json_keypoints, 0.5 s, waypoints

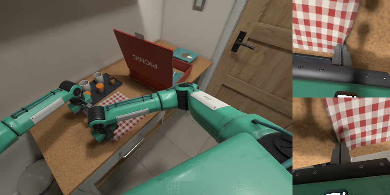R 482 6 26, 4 -7 -100, 37 -92 8, 2. L 686 91 27, 3 -7 -100, -37 92 -8, 2. Base. Head -24 48. Camera 129 -32 682, 61 -27 -75, -41 -91 0
{"right": {"points": [477.8, 14.9, 146.0, 478.1, 16.2, 25.5, 486.4, -4.3, 27.3]}, "left": {"points": [681.7, 99.0, 146.9, 681.4, 100.8, 26.4, 689.7, 80.3, 28.1]}, "base": [0.0, 0.0, 0.000], "head": [-0.418, 0.839]}

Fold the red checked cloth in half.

{"right": {"points": [439.4, 105.6, 146.5, 439.9, 107.0, 26.0, 448.1, 86.8, 27.8]}, "left": {"points": [644.1, 190.2, 146.2, 643.6, 191.4, 25.8, 651.3, 172.3, 27.4]}, "base": [0.0, -0.1, 0.000], "head": [-0.417, 0.841]}
